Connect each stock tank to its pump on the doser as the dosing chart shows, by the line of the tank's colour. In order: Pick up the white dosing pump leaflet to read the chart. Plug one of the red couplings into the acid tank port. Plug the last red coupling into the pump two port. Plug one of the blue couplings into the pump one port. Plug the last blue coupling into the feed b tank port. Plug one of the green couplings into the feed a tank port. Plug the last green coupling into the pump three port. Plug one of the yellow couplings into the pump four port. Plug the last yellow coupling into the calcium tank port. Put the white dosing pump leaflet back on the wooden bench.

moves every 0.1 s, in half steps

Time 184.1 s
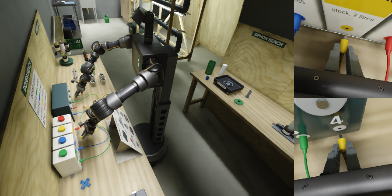C542 R340756533447581475458500591013e397655591 L393755419447581475459500591013e449651394

hold
R498500499 L498500499
R494500498 L494500498e508508494
R490500494502502501500 L487500494e511514493
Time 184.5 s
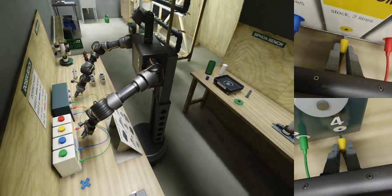C542 R339756533447581475458500591013e397655591 L392755418447581475458500591013e449652394

R484500491 L484500491e511514493
R482498490 L482500490502500501500e504506498
R482498493 L482500490
R487500494 L485500493
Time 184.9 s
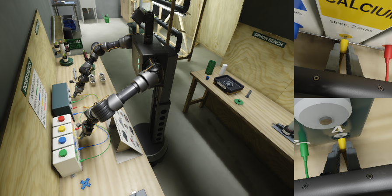C542 R336755532446581477459499591013e397656588 L389755417446581476459500591013e450653393

R490500494 L487500494
hold
R491500495 L488500495
hold
hold
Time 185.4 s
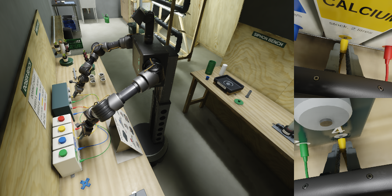C542 R336755532447581477459499591013e397656587 L388755417447581476459500591013e450653393

L488500495
L485498493
L479498490499500504500
L475496487498500506500
L469494484496498507500
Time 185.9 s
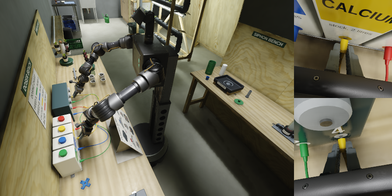C542 R336755532447581477459499591013e397656587 L388755416447581477459500591013e450653393

L464492483496498507500
L469492484496498507500
L469490484
L470492486
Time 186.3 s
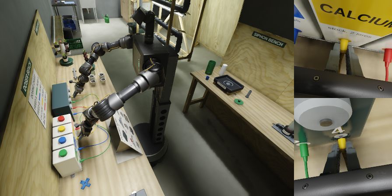C542 R336755532447581477459499591013e397656587 L387755416447581476459500591013e450653394

L475492487
R488500493 L482494490498498506500
R485498490497500503500 L488496493
R479496488 L493498496499498504500
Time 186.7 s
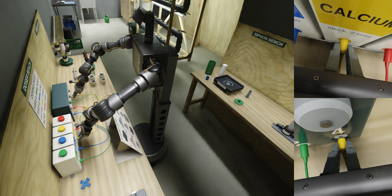C542 R336755531447581477459499591013e397656587 L387755416447581476459500591013e450653394

R475494487496500505500 L494498498
R470494486 L496498499
R466492485496500507500
R469492484 L497498497
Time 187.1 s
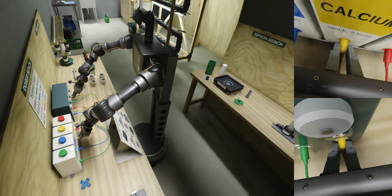C542 R334755531447582476459499591013e397656586 L387755416446581476459500591013e450654394

R469490484495500509500
R473492485
R478492489
R484494491496502505500
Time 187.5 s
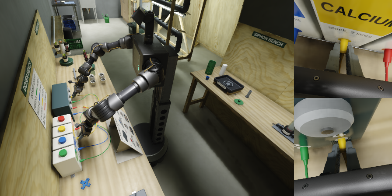C542 R334755531447581476458499591013e397656586 L387755416446581476459500591013e450654393

R490496494
R494498495497500503500
R497498497499500502500 L497498497
R498498496
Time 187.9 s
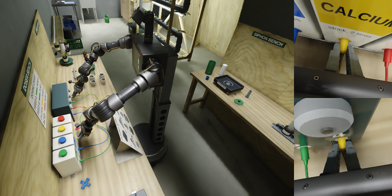C542 R334755531447581476459500591013e397656586 L387755416446581476459499591013e450653393

R498498496
hold
R498498499 L497498497
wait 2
R503498500 L500498500
L503498500
L503498500500500500500
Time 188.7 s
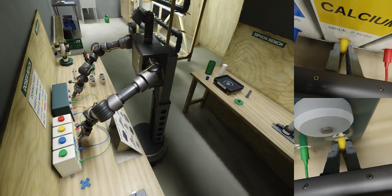C542 R334755531446581476459500591013e397656587 L387755416446581476458500591013e450653393

hold
hold
R504498501
R504498501499500502516 L503500500500500500516
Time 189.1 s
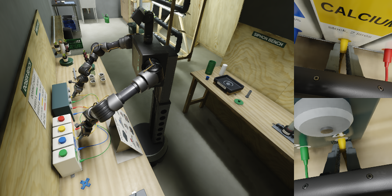C542 R334755531446581476459500591013e397656587 L387755416446581476459500591013e450653393

hold
hold
hold
R500498500 L502498501
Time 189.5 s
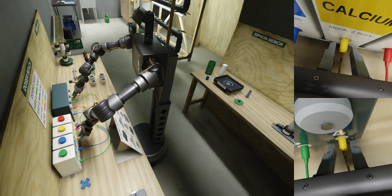C542 R335755531446580475459500591029e397656588 L387755416446581476459500591029e450653393

R502494501 L502492501
R507484504 L503480503
R513468506 L509466505
R519450508501500498500 L513448506
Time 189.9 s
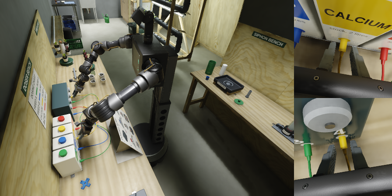C542 R337751532446580476459500591029e397654590 L388751417446581476459500591029e451651392

R521430510 L515428507e500452484
R522412511 L515408507498500499500
R522396511e494420545 L515390507
R521384510e496416539 L512378507
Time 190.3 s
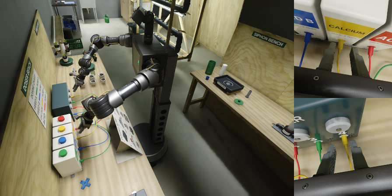C542 R341734534446581476459500591029e396642598 L391733418446581476459500591029e451641388

R519374508e499408536 L510370506
R522370508500502497500 L510372503
R531374513501504496500 L510380503
R546380520502506494500 L510394503
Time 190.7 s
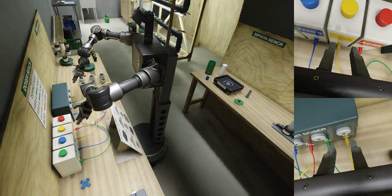C542 R346710536447581477460500592029e396625605 L393709419446581476459500591029e452625386

R562390529504510493500 L506416502
R577396533505514491500e517414520 L503440503
R584406537505516488500e520414514 L502466501
R583418535505516488500e521420510 L502484501
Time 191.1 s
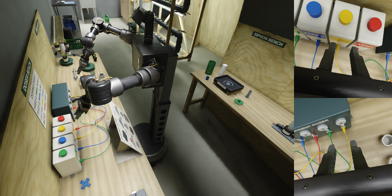C542 R360690542450585483468500595029e400609610 L394698419446581475459500591029e453616386

R572436532503514490500e520434507
R556452524504510493500e516450503 L500498500
R536472517502508494500
R519484508
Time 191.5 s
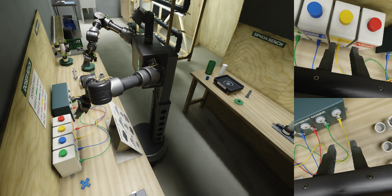C542 R370682546452587487474500597029e403599611 L394698419447581475459500591029e453615386

R507494504
R503498500501500498500
R500500500
hold
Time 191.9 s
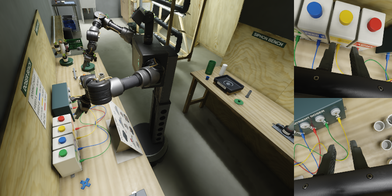C542 R371681546453587488474500597029e403598611 L394698419447581475459500591029e453615386

hold
L504498501503504500500
L512496502504510501521
L524494502507522501500
L539492504510534501500e577510434
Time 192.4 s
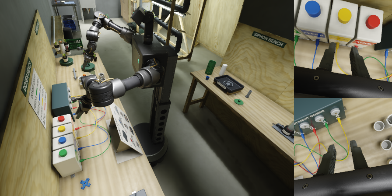C542 R371681547453587488474500597029e403598611 L396698420445581481465498594030e457616382

L556488505517548499500e616518412
L570484507521560497500e644524407
L582482509524570497500e661530414
L589480509525574495500e651522436
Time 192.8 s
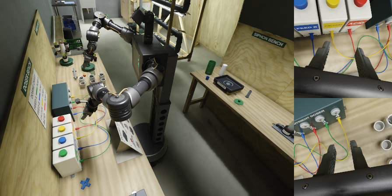C542 R371681546453587488474500597029e403598611 L408695421445583511500487599050e481620365

L592478509525576492500
L593476510523578488500
L594476509521578484500
L597478506518578481500
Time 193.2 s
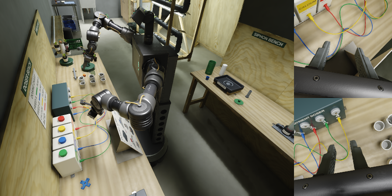C542 R371681546453587488474500597029e403598611 L426691422466582546546472584050e502621359

L598482501515576479500
L597484500514574478500
L588494498510566479500
L572508498507556482500
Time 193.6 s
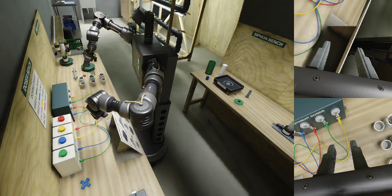C542 R371681546453587488474500597029e403598611 L444688422503579561575458551050e501619359

L554520498504542485500e460488508
L537528497502528488500
L521526497501516493500
L510522498500506497500
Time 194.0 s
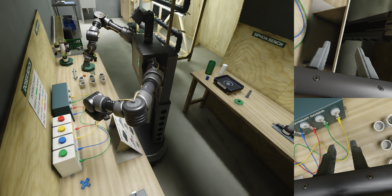C542 R371681547453587488474500597029e403598611 L452693421521577560580451534050e495618360

L503512500
hold
hold
L500504506
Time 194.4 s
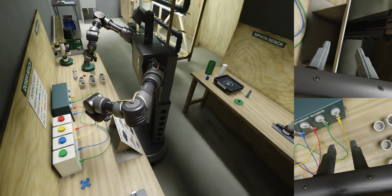C542 R371681546453587488474500597029e403598611 L452694421522577560581451533050e494619361

L502512510
L506524518
L511532525500502500500
L513542532
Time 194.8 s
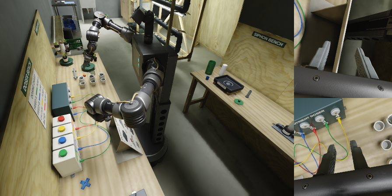C542 R371681546453587488474500597029e403598611 L453698424522577560581451533050e493621361

L512546536500502500500
L511542533
L509534526
L507524519
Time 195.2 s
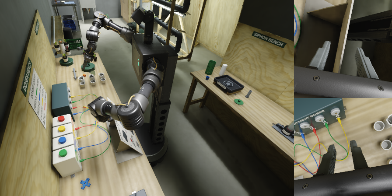C542 R371681546453587488474500597029e403598611 L456706430523577559581451532050e490626361

L504514511
L502506504
hold
hold
L500500500500502500496
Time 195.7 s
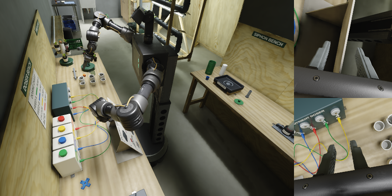C542 R371681546453587488474500597029e403598611 L456708432523577560581451532050e490627362

hold
hold
hold
L500498500500500500496
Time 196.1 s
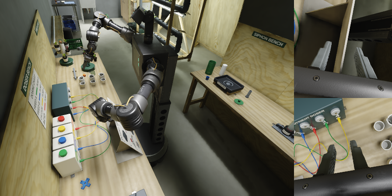C542 R371681546453587488474500597029e403598611 L456708432523577559581451532046e489627362

hold
L500500500500500500496
hold
L502500501500500500496
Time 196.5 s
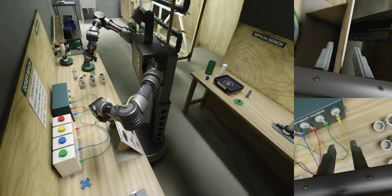C542 R371681546453587488474500597029e403598611 L456708432523577559581451532038e489627362

hold
L500500500500500500496
hold
L500500500500500500496
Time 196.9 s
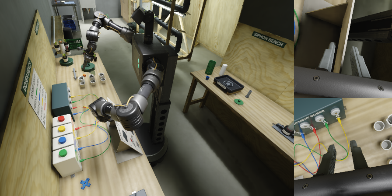C542 R371681546453587488474500597029e403598611 L456708432523577559581451532030e489627362

hold
L500500500500500500496
hold
L500500500500500500496
